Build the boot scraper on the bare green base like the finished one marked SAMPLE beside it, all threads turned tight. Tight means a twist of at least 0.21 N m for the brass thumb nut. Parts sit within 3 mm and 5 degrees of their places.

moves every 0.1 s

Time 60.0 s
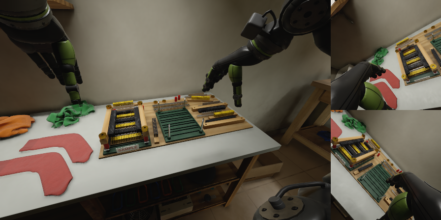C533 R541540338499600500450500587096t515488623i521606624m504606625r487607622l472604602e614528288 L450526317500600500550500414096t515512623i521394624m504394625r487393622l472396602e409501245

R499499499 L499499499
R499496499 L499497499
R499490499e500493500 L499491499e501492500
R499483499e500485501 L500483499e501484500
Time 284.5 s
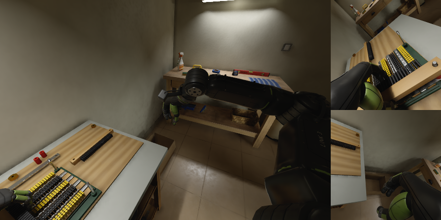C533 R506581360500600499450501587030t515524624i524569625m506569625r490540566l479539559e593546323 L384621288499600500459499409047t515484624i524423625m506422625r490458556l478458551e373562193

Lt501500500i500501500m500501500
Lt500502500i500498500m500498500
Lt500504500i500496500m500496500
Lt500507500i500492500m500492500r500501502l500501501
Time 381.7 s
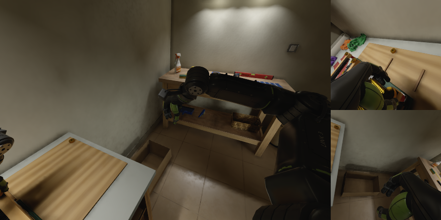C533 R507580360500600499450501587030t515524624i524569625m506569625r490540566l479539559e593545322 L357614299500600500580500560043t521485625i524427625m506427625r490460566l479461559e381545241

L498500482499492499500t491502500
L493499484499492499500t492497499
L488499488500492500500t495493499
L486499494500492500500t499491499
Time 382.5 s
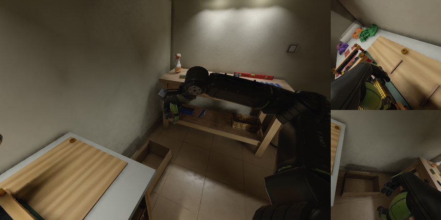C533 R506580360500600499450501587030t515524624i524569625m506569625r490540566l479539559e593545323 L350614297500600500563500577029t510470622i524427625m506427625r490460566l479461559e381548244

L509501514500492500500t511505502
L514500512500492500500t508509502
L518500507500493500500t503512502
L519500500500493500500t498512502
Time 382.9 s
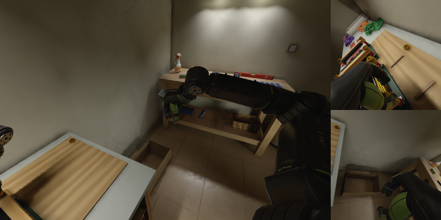C533 R507580360500600499450501587030t515524624i524569625m506569625r490540566l479539559e593545322 L355614300500600500554500584034t524475624i524427625m506427625r490460566l479461559e385549249

L516499493500492500500t495511502
L512499487500492500500t494508501
L505499483500493500500t493502500
L500498483500493499500t493498499e495497491
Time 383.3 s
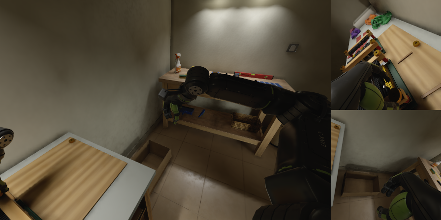C533 R507580360500600499450501587030t515524624i524569625m506569625r490540566l479539559e593545322 L359614295500600500544500590049t517491625i524427625m506427625r490460566l479461559e383549246

L501493486t493492499e496495493
L502488493500498500500t497489499e499493497
L500488507500496500500t500488499
L498491521500493500500t501494500
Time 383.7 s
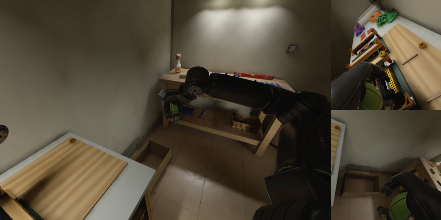C533 R507580360500600499450501587030t515524624i524569625m506569625r490540566l479539559e593545323 L359610297501600500538500593038t513479624i524427625m506427625r490460566l479461559e383547246

L498497522500493500500t502499500
L498502515500493500500
L499508506
L500511500
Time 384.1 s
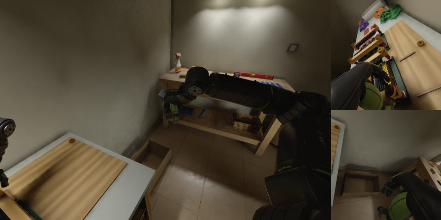C533 R507580360500600499450501587030t515524624i524569625m506569625r490540566l479539559e593545322 L358613302501600500530500595038t514479624i524427625m506427625r490460566l479461559e390551255

L500508497
hold
hold
hold
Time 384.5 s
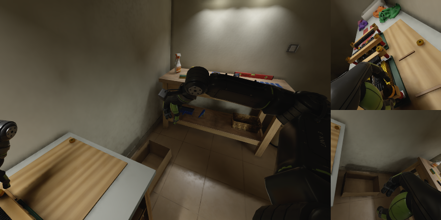C533 R507580360500600499450501587030t515524624i524569625m506569625r490540566l479539559e593545322 L358614302501600500530500595038t514480624i524427625m506427625r490460566l479461559e390552256

hold
L500499499
hold
L500500498
hold
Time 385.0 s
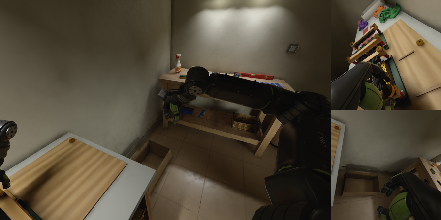C533 R507580360500600499450501587030t515524624i524569625m506569625r490540566l479539559e593545322 L358614302501600500530500595038t514480624i524427625m506427625r490460566l479461559e390552256

hold
L500499498500499500500
Lt501495500i500506500m500506500
L501498499500500500500t501498500i500501500m500502500
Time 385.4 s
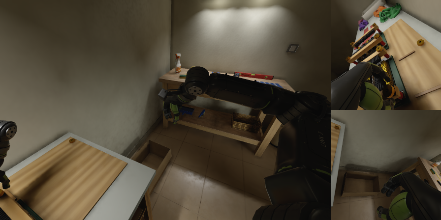C533 R507580360500600499450501587030t515524624i524569625m506569625r490540566l479539559e593545322 L358614302501600500529500596037t514479624i524427625m506427625r490460566l479461559e390552256

Lt501487498i499506499m500507498r500500498l500500499
L501498499500501500500t500496500i500505500m500505500r499500500l500501500
Li500504500r500500501
Lt500502500i500499500m500499500l500500501
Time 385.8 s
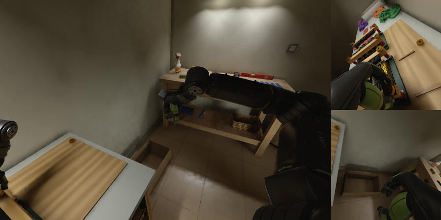C533 R507580360500600499450501587030t515524624i524569625m506569625r490540566l479539559e593545322 L358614302501600499530500595025t515474624i524434625m506434626r490460566l479461559e390552256

L500499498t501488497i499504499m500504498r500499499l500499499
L500499498500501500500t502475491i498511496m499510495r500500497l501500497
L500499498500504500500t503468488i498515495m499514494l501500497
L499499498501521500500t503471488r500500497l501500497
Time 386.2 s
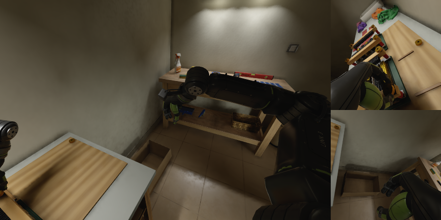C533 R507580360500600499450501587030t515524624i524569625m506569625r490540566l479539559e593545322 L359614302501600499537500593021t516471623i523434625m506435624r490460563l479461557e389552255

L499499497501538500500t503470488i498516495m500514495r500500497e483484475
L499499497500532500500r500500497l500500498
L499499498500514500500m500513495r500500497l500500498
Lt500471488i498515495m500511495l500500498
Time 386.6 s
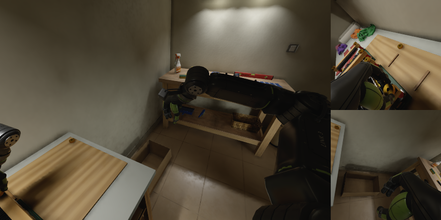C533 R506580360500600499450501587030t515524624i524569625m506569625r490540566l479539559e593545323 L358614302501600500568500574021t518471624i523435625m506437624r490460560l479461554e384547248

L499499499t499472489i499514495r500499497l500499498
L499499499500501500500t499474490i499513496m500510496l500499498
L498499499501517500500t498475491
L498500498501541500500r499499499l500499499
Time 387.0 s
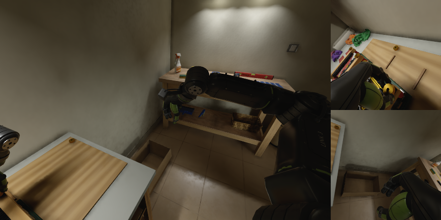C533 R506580360500600499450501587030t515524624i524569625m506569625r490540566l479539559e593545322 L358614302501600500580500560021t517471624i524435625m506436624r490459557l479460552e383546245

L498500498501554500500i498512496m500509496l500499499e482487459
L498500498501557500500t499476491r500499499
L499500498501541500500t498476491r500499499l500499499
L499500498501518501500
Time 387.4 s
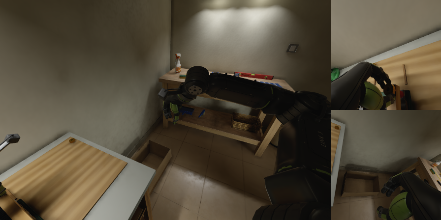C533 R506580360500600499450501587030t515524624i524569625m506569625r490540566l479539559e593545323 L358614302501600500600499496020t519471624i524435625m505437624r490458556l478458551e376543229

Lt496474490i498513496m501509496r500498499
L499500500500501500500t495473490i498514496m501510496
Lt495473489
hold
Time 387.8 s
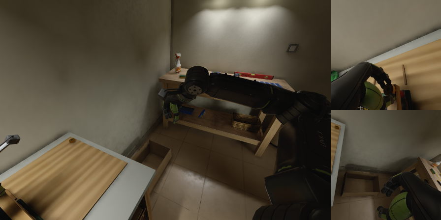C533 R506580360500600499450501587030t515524624i524569625m506569625r490540566l479539559e593545323 L358614302500600500600500495020t519471624i524435625m506437624r490457556l478458551e375543227

L499500499500517500500t494474490m500509496e496500485
L498500499501541500500e492499465
L499500499501552499500
L499500499501550500500t493475491i498512496m501508497
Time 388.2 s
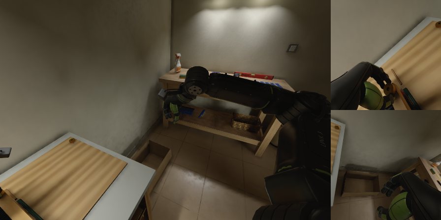C533 R506580360500600499450501587030t515524624i524569625m506569625r490540566l479539559e593545323 L358614302501600499581499441020t520470624i524434625m505437624r490457556l478458551e373543216

L499500500501543500500
L500499501501524500500t490476491
L501499501501508500500t489477491m501507497
Lt488477491
